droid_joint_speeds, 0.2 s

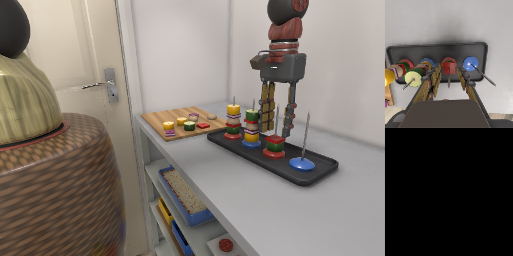R joints 32 20 29 92 1 38 -18, 517 -303 86, 1 0 -100, -25 -97 0, 46. Torso joints 265. Camera -20 -510 279, 69 65 -33, 68 -74 -3

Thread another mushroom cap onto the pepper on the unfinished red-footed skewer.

[-0.01, -0.26, -0.17, 0.04, 0.00, 0.40, 0.01, 0.65, 0.000]
